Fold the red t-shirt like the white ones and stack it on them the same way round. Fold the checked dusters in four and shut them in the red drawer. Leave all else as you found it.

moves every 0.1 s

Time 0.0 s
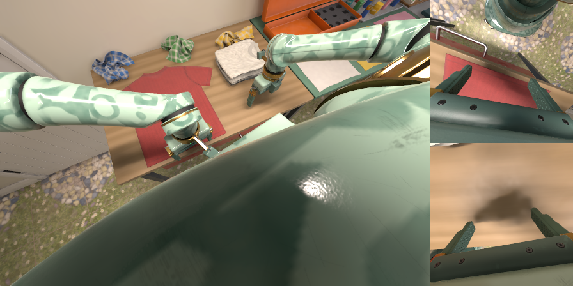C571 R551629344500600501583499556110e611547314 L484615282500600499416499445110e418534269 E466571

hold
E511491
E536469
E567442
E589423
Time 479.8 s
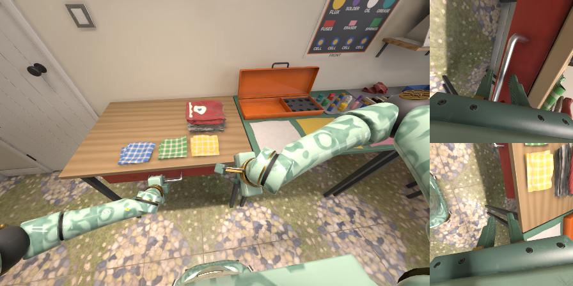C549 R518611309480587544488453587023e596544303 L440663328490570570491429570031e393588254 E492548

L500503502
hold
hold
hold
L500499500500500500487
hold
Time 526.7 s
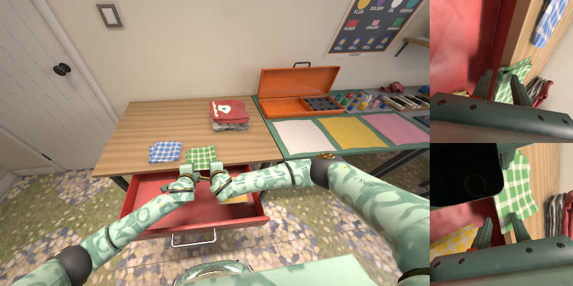C549 R499644337481562576493422562037e577584295 L477644334501562578493422562037e419608247 E492548

R499500500512500501500 L500501500512500502500
R500500500509500501497 L500500500509501501500
R501500500505500501497
L500500500502500500500
hold
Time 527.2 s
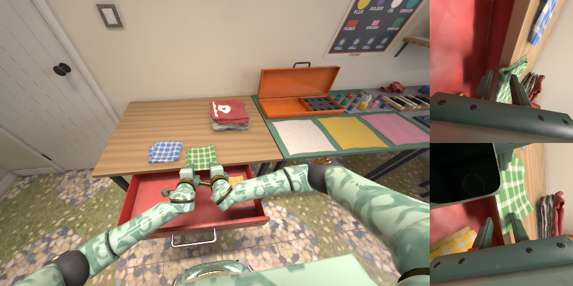C549 R499644338480553582494415553034e576587294 L477644334501553585494416553035e418609245 E492548

R500500499
hold
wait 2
R500499501500500500494 L500498500500500500493
R500497501500500500487 L500497501500500500486
R499497501 L500497501
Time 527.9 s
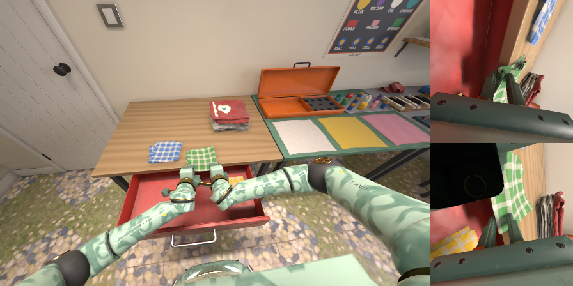C549 R499643338480553582494415553021e576587294 L477644334501553585494416553021e418609245 E492548

R499497501500499500490 L500498501500500500490
R500497502500499500490 L500497502500500500490
R500497503500500500496 L499498503500500500495
R500497503 L500497503
R499497503 L499498503
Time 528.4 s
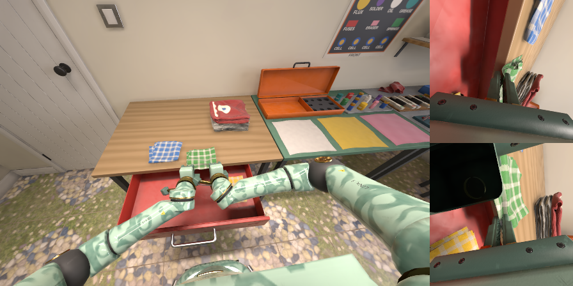C549 R498642339479553582494415553006e576586294 L477642335501553585494415553007e418609246 E492548

R500497503 L499499503
R500498502 L499499502
R500499502
hold
hold
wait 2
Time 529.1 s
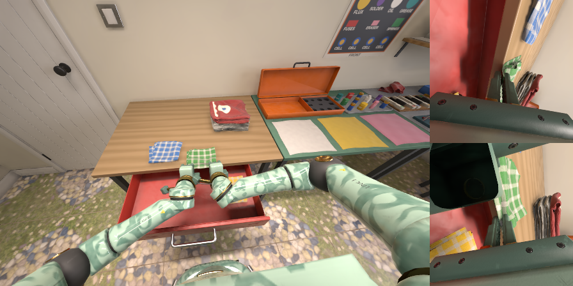C549 R498641339479553582494416553007e576585295 L477642336501553585494415553006e418608246 E492548

R500497501499500499500 L500496500498500500500
R500493500496500499500 L500492499496499500500
R501488499493500499500 L501488499493499499500
R501485497491500499500 L502486497491500499500
R500483497490500498500e503484510 L501483497490500499500
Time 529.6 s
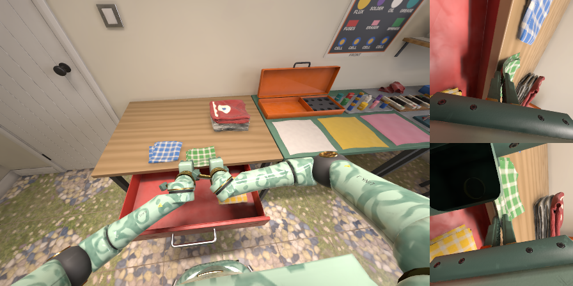C549 R498637339480560577493421560006e578582296 L477637335501560580493421560005e419608247 E492548

R500484497490500498500 L501483497489500498500
R500484498489500498500 L500483498488500498500
R500484497488500498500 L500484497488500499500
R500483497488500498500 L501483497488500499500
R500483497488500498500 L500483496488500499500
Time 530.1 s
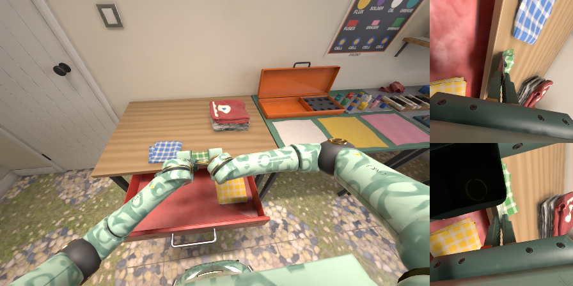C549 R498628337482575563490435575006e579574301 L477629334503576565491435575005e423607252 E492548

R500483497487500498500 L500483497488499498500e514497513
R499483497487500498500 L499483497487499498500
R499484496487500498500 L498483497487499499500
R498484496487500498500 L498483496487500499500
R497483496488500498500 L497483495487500498500
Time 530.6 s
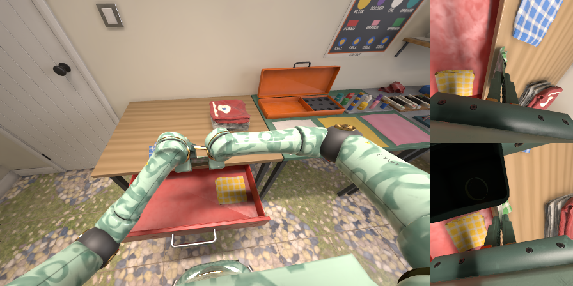C549 R498619335484588544489454588006e578566305 L476620332505588547489454588005e432605258 E492548

R495484495488500498500 L496485495488500498500
R492488495487501498500 L493490495488500499500
R490494494487500499495 L490495495488499499500e506493511
R487500495490500499500 L487500496489499499500e490492510
R485506496493500499500 L484505497492500499500e479492507
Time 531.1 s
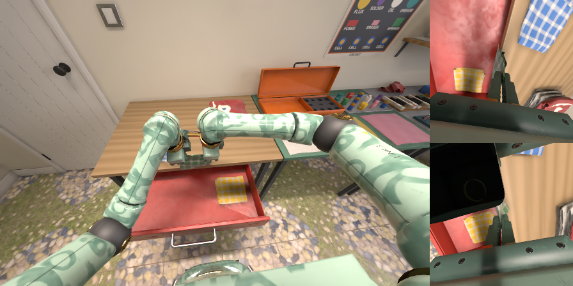C549 R493615333486596525488474596004e572560308 L472616329507596527488474596005e436602263 E492548

R486511498495500499500 L486510498495500499500e478495502
R490514499 L489514499497500500500e484499498
R494516500499500500500 L493516500e492503495
R496517500 L496518499
R498518500 L498518499
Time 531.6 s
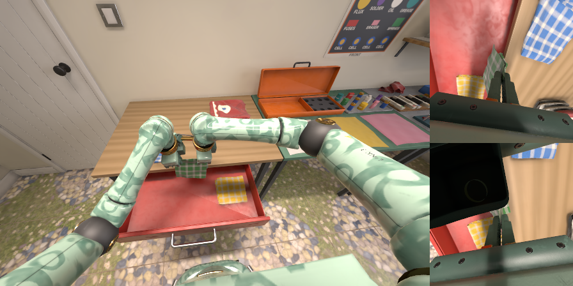C549 R488623333487597520488479597004e565565307 L467623329507597522488479597005e429602262 E492548

R499518500 L499518500
R500518500501500500500 L500517501501500500500
R500517500 L500517500
R500513500501500501500 L500514499501500500500
R500510499 L499510499
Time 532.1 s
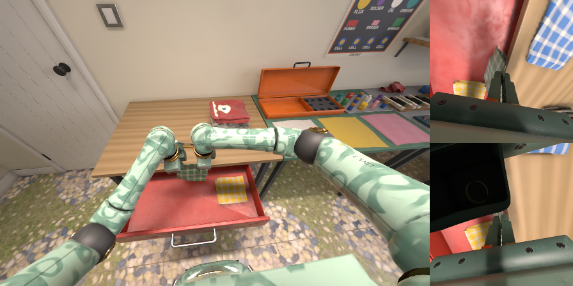C549 R488632333487597521488478597004e565570305 L467632329507597523488478597005e428604259 E492548

R501505500 L500505500501500500500
hold
hold
hold
hold
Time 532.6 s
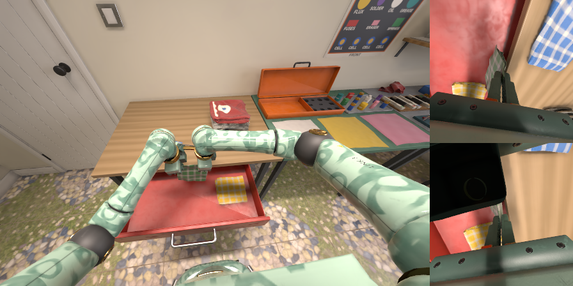C549 R488633333487597521488477597004e565571305 L467634329507597523488477597005e428605258 E492548

hold
hold
hold
hold
hold
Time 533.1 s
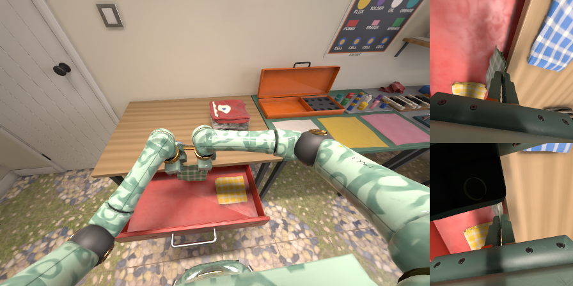C549 R488633333487597521488477597004e565571305 L467634329507597524488477597005e428605258 E492548

hold
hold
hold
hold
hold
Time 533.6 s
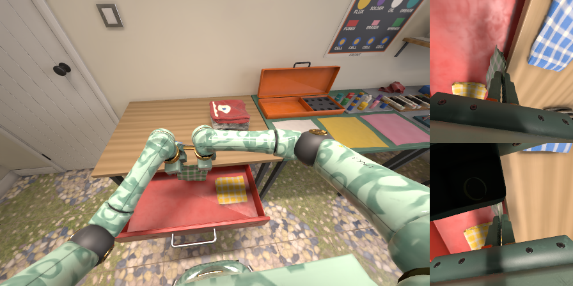C549 R488633333487597521488477597004e565571305 L467634329507597524488477597005e428605258 E492548

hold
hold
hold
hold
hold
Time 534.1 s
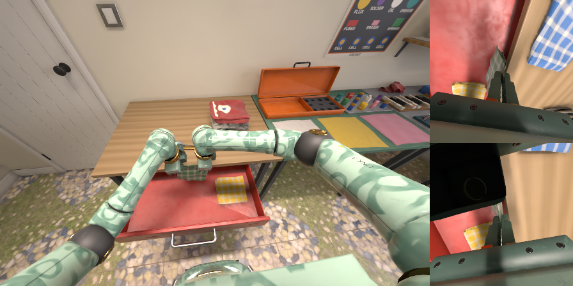C549 R488633333487597521488477597004e565571305 L467634329507597524488477597005e428605258 E492548

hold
R500500499 L500500499
R500503499501500500500 L500503499501500500500
R499506499502500500500 L500507500502500500500
R499510498503500500500 L500511499503500500500
R500513497504501500500 L500513497504500500500
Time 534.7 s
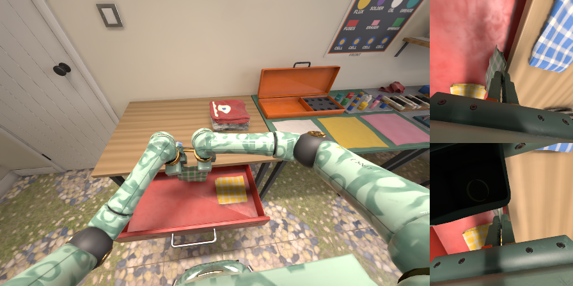C549 R488636333487596523488475596004e565572304 L467636329507596526488475596005e427605257 E492548

R500514495505500501500 L500514496505500501500
R501514493505500501500 L500514494505500501500
R501513492504500501500 L501513492505500500500
R502512491504500501500 L501512491504500500500
R502512491504500501500 L502512490504500501500
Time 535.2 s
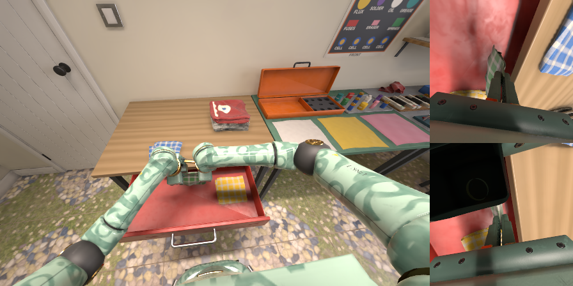C549 R488643330486594531489467594004e566577301 L467644326507594534489467594005e424608250 E492548

R502512490503500500500 L502513489503500501500
R502512489502500500500 L502512489503500500500
R501511488502500500500 L502511489
R502511488502500500500 L501511489501500500500
R502511488 L501511488501500500500
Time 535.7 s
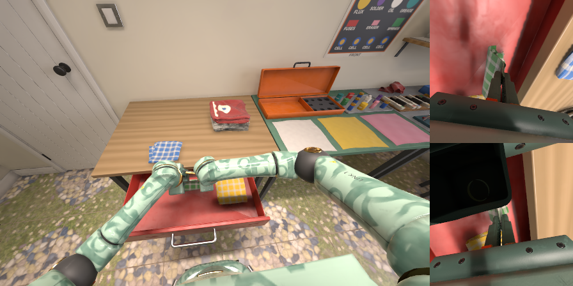C549 R489649324486592535489463592004e567582299 L468650321506592538489463592005e421610243 E492548

R502511488e501505497 L502511487
R501510487e501504497 L502511487
R502510487 L502510488
R502510487 L502510487
R502511487 L502511487
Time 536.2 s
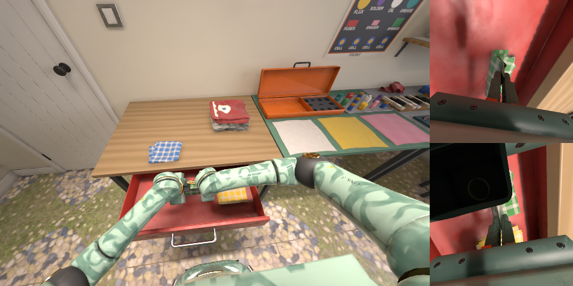C549 R490655318486592536489463592004e567585296 L469656314506592538489463592005e420612238 E492548

R502511488 L502511487
R502511488 L502511488
R502510487 L502511488
R502510487 L502511488
R502511488 L502510488
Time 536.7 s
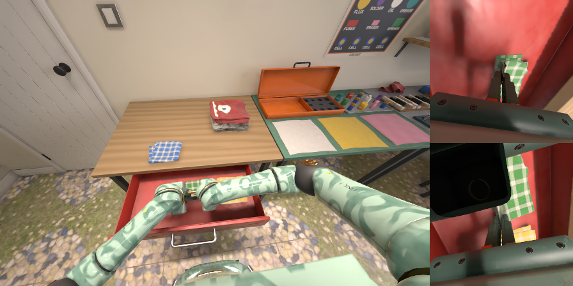C549 R491661311486592536489463592004e568589293 L470662308506592538489463592005e419613232 E492548

R501509490 L501508490
R501506492 L501506492
hold
hold
hold
R500500500
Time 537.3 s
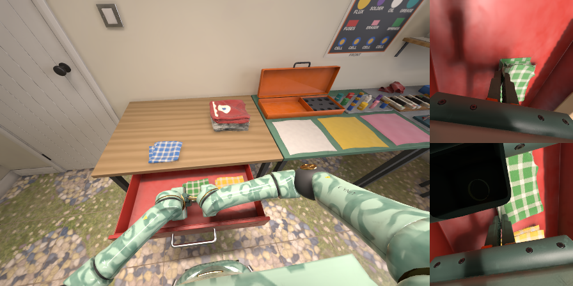C549 R492664308486592536489463592004e568591292 L470664305506592538488463592005e418613230 E492548

hold
R500500500
R501500500
hold
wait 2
R500500500500500501510 L500500499500500501504
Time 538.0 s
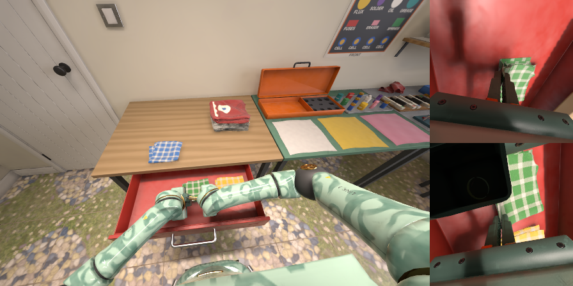C549 R492664308486592536489463592004e568591291 L470664305506592538489463592005e418613230 E492548

R500500500500500501505
L500500500500500500500
hold
R499499500500500500510 L500499500500500500511
hold
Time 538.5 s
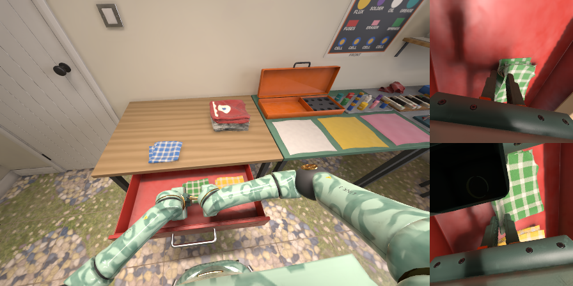C549 R492664308485592536489463592019e568591291 L470664305506592538489463592020e419613230 E492548

hold
R500500499
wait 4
R501496497501500500500 L500498496501500500500
R501493493502500500503 L501494493
R502488489 L501489489502500500500
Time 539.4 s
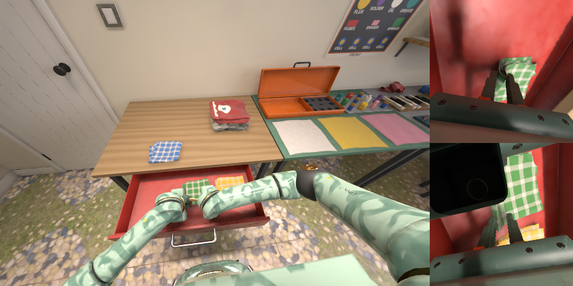C549 R492662306485592537489461591022e569591291 L471663303506592539489462592020e418613229 E492548

R503484488 L501485488502500500503
R503481489 L500482488
R503480491e504494504 L500480491
R502478496e502492506 L499479495499500500500
R501478500499500499503e501491507 L499478500498500500500
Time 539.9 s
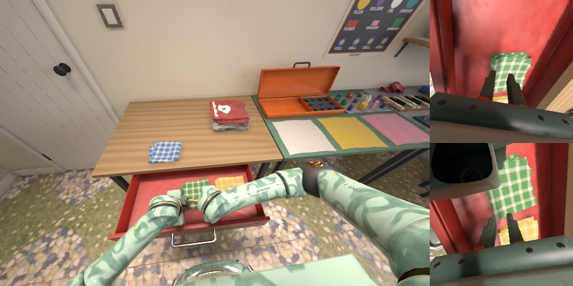C549 R493652302485592537489461591022e571589293 L470653298506592540489461591023e417613225 E492548

R501479503498500499500e501491508 L498478504498500500500
R501479506 L498478505498500500504
R501479508498500500500 L497479507498500500500
R501479509498500500503 L496479508498500500503
R501480510498500500500 L497479510498500500500
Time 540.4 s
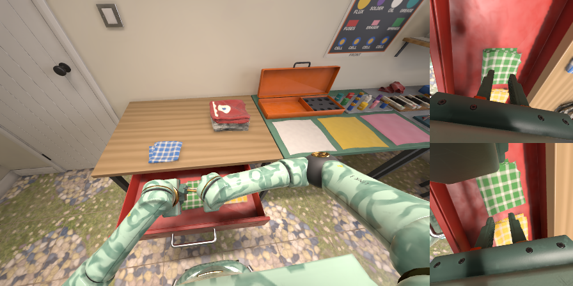C549 R494641306485593534489464593028e572584297 L469641302507593536489464593028e421614229 E492548

R501481511497500499500 L496481510497500500500
R501481512497500499500 L495482511497500500500
R502482514496500499500 L494482512496500499500
R502484515496500499500 L494483514496500499500
R502486516496501500500 L494485515496500500500
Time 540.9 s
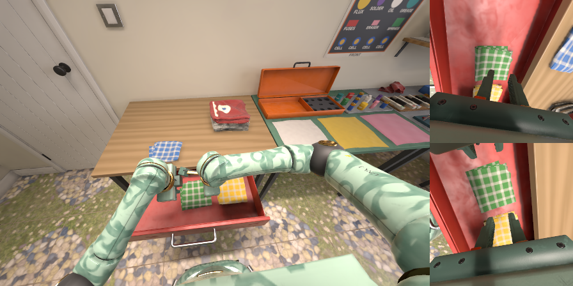C549 R494632313487595528488471595028e573577301 L466632308508595530489471595028e426614237 E492548

R502486517496501500500 L494486515496500500500
R502487517497500499503 L493487515497500500500
R502490515498500499500 L493490513497499500500
R501494510498500500500 L495494510
R501496505 L498496505499500500500
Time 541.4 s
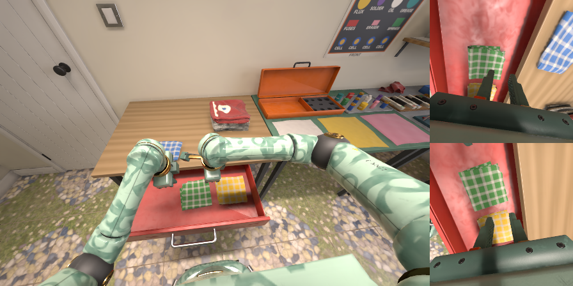C549 R495627320487596523489475596031e574572303 L463628315508596525488476596028e430611246 E492548

hold
hold
R500500500
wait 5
L499500500
hold
hold
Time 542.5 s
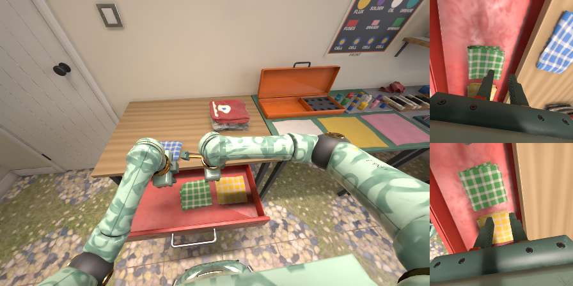C549 R495627320487596523489475596031e574572303 L463627315508596525489476596028e429611246 E492548

hold
B501504500
B503513500
B507526501
B511539501
B514550501
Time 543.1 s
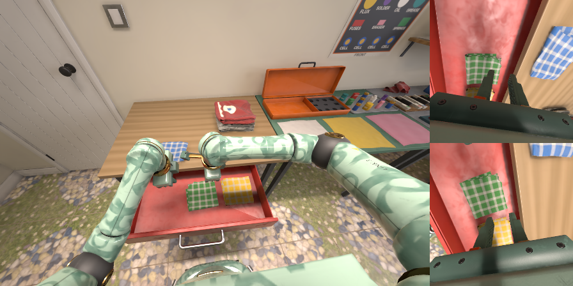C549 R495627320487596523489475596031e574572303 L463627315507596525489476596028e429611247 E492548

B515557501
B516561501
B516559501
B515555501
B513547501
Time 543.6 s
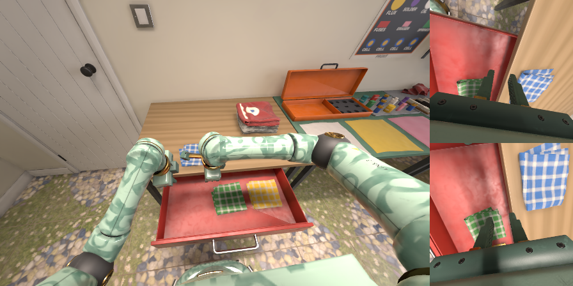C549 R496627320487596523489475596031e575572303 L463628315508596525489476596028e430611246 E492548

B510536500
B506523500
hold
hold
hold
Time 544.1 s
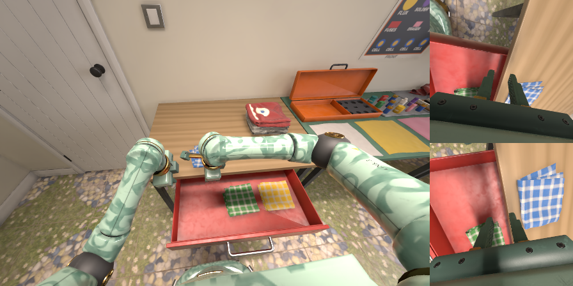C549 R495627320487596523489475596031e574572303 L463627315508596525489476596028e429611247 E492548

hold
hold
hold
hold
hold
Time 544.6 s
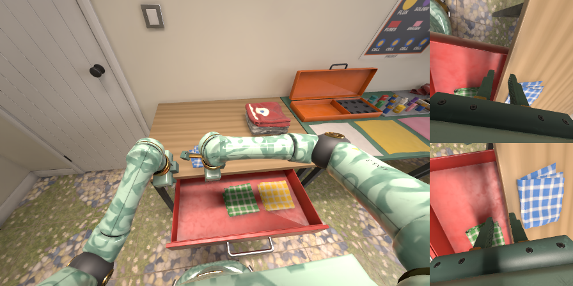C549 R495627320487596523489475596031e574572303 L463627315508596525489476596028e429611246 E492548

hold
R502500505
R505500511499501500500
R508500518497502499500
R509499524497502499500
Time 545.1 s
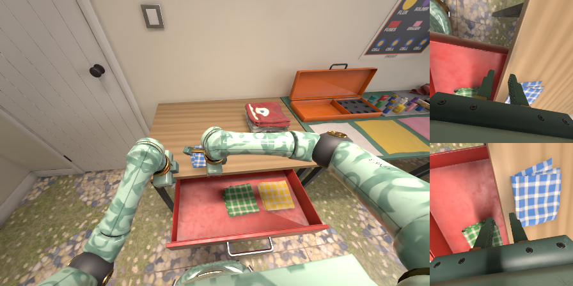C549 R498627326488597521490478597031e575571303 L463627315508596525489476596028e429611246 E492548

R509499526497502499500
R509500527497502499497
R509500526497502499500
R509500526497501499500
R508501527497502499500
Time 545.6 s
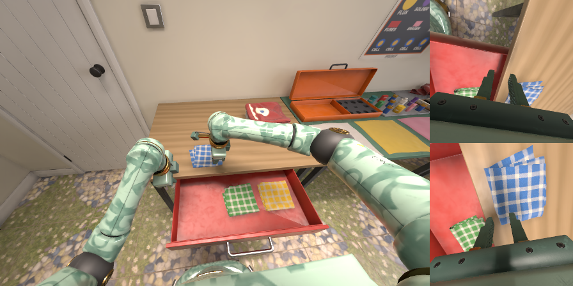C549 R503627340490598515493484598028e575569304 L463627315508596525489476596028e429611246 E492548

R508501527497502499500
R507502526496503499500
R507503526495503498500
R506505526494504498500
R506508525494504498500
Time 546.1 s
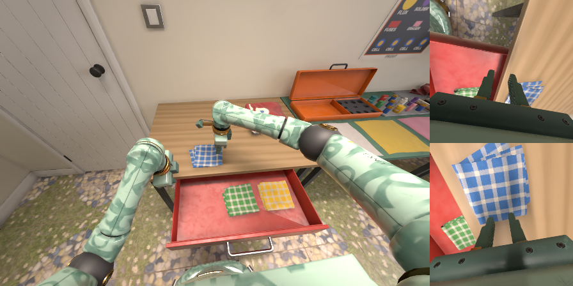C549 R506629354494600505498494600028e567567306 L463627315508596525489476596028e429611246 E492548

R506510524494504498500
R505511523494504498500
R503509519496503498500
R502506513498502498500
R502503507499501499500
